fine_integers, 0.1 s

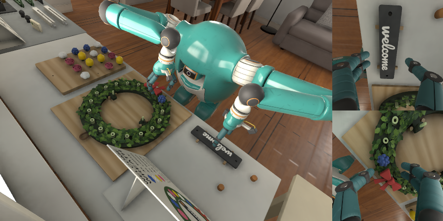R 373 -4 882, 0 0 -100, 88 -48 0, 59, tips 0 -39 145, 12 37 146, -12 38 146. L 339 319 844, -1 0 -100, 100 2 -1, 80, tips 0 49 146, 12 -48 147, -12 -48 147. Base. Camera 855 368 1413, -57 -37 -74, -68 71 16
37330,-408,88171,26983,16072,13,5928,0,-3874,14491,1152,3736,14607,-1152,3790,14615,33915,31938,84377,-21988,-22325,58,7966,0,4882,14569,1152,-4793,14701,-1152,-4794,14701,0,0,0

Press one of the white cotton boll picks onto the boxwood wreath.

39272,-4717,89694,27057,16014,-26,6319,0,-4034,14486,1151,3934,14601,-1152,4000,14607,33924,31897,84406,-21982,-22319,55,8000,0,4893,14564,1152,-4829,14700,-1151,-4829,14700,-22,-11,-1
